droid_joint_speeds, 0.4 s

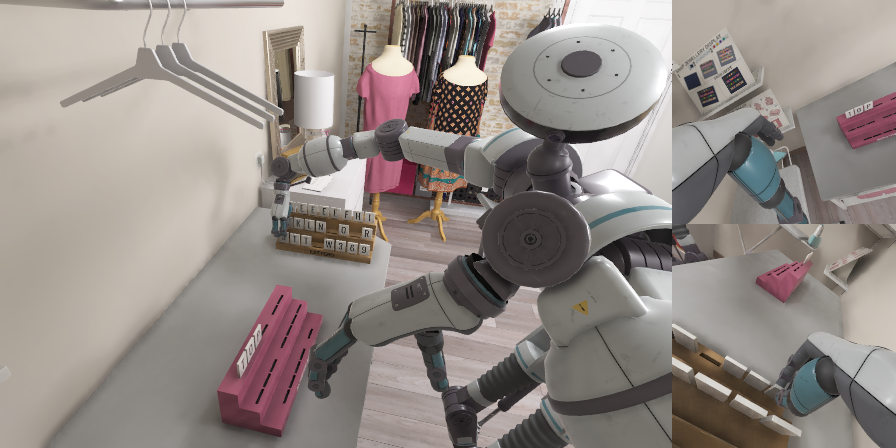R joints 105 60 -106 52 134 -69 -101, 724 -624 81, -2 -13 -99, 19 97 -13, 1, tips 21 48 153, 30 69 154, 5 70 154. L joints 33 79 30 140 84 -98 44, 459 380 495, -1 -1 -100, -100 1 1, 119, tips 21 14 152, 30 -130 154, 6 -130 154. Torso joints 459. Base. Camera 529 699 894, -1 -87 -50, -100 -2 5

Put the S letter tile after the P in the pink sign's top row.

[0.10, 0.07, 0.03, 0.12, -0.09, -0.05, 0.11, 1.00, 0.000, 0.000, 0.000, 0.000, 0.000, 0.000, 0.000, 0.000, 0.000, 0.00, 0.00, 0.00, 0.00, 0.00, 0.00, 0.00, 0.00, 0.000, 0.000, 0.000, 0.000, 0.000, 0.000, 0.000, 0.000, 0.000, 0.000, 0.000, 0.000, 0.000]
